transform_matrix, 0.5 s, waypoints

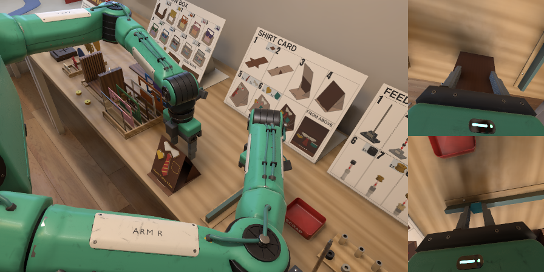R 660 -115 42, 1 1 -100, -97 -24 -1, 28. L 504 42 91, 0 1 -100, 27 -96 -1, 70. Base. Camera 266 -572 751, 33 65 -68, 90 -44 1
right matrix: 0.243 -0.970 0.012 0.660 -0.970 -0.243 0.007 -0.115 -0.004 -0.014 -1.000 0.042; gripper: 0.028
left matrix: 0.962 0.272 -0.004 0.504 0.272 -0.962 0.007 0.042 -0.002 -0.008 -1.000 0.091; gripper: 0.070
base: 0.000 0.000 0.000

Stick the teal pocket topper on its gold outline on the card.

right matrix: 0.410 -0.909 0.081 0.642 -0.911 -0.412 -0.012 -0.114 0.044 -0.069 -0.997 0.081; gripper: 0.026
left matrix: 0.962 0.272 -0.004 0.504 0.272 -0.962 0.007 0.041 -0.002 -0.008 -1.000 0.091
base: 0.000 0.000 0.001
